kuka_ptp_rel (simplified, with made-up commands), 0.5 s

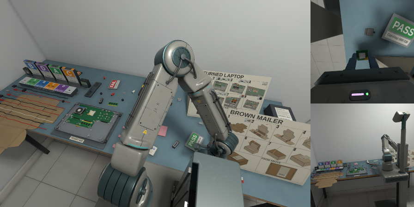R joints 97 51 -56 130 73 42 -34, -240 -225 58, 0 0 -100, 11 -99 0, 34. Torso joints 562. Base. Head -74 49. Camera -57 75 771, 18 -64 -75, -96 -27 0

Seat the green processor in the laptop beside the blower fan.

GRIP(28.2)
SET_base({forward 79.0, left 0.0, turn_left -0.02})
